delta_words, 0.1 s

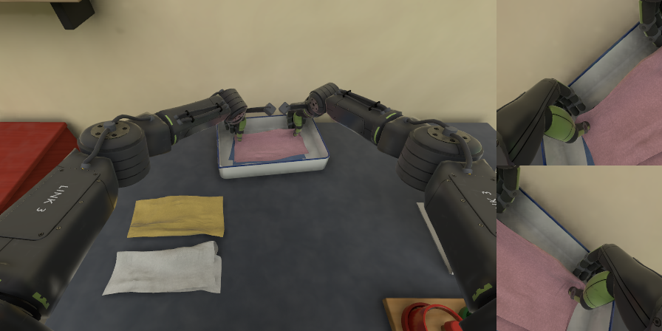R 160 536 611, 1 100 2, -24 -1 97, 19, tips 15 30 124, 21 64 125, 4 64 125, -13 63 122, -28 64 109. L -29 537 588, 0 100 1, 0 1 -100, 19, tips 15 -30 125, 21 -64 125, 4 -62 125, -13 -64 122, -28 -67 110. Base. Head 0 50. Camera 572, 0 77 64, 100 0 0

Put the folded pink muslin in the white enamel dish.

R down 1 away 1 open 1t500500501i500502500m500500500r500500500l501503500 L down 1 away 1 open 1t500500500i501499500m500498501r500499500l500500500 B500500500
